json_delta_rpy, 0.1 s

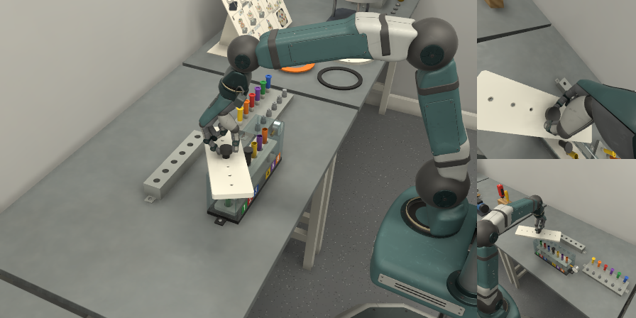R 517 175 208, -35 -5 -93, 91 22 -36, 13, tips 16 28 124, 16 68 125, 7 44 63. Base. Camera 24 1015 938, 38 -69 -62, -87 -49 2

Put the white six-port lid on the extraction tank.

{"arm": {"position": {"x": 0.5, "y": -8.2, "z": 0.1}, "rotation": {"roll": 0.3, "pitch": 0.4, "yaw": -2.3}, "grip": 0.00}}
